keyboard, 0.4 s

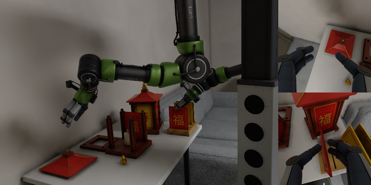R 182 345 1245, -56 67 49, 59 -10 80, 14, tips 0 -16 145, 12 15 147, -12 15 147. L -273 251 853, -57 82 8, 27 10 96, 51, tips 0 35 146, 12 -34 146, -12 -34 147. Base. Camera 1299, -2 19 98, 100 8 0

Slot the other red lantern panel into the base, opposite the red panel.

R> f4 x1
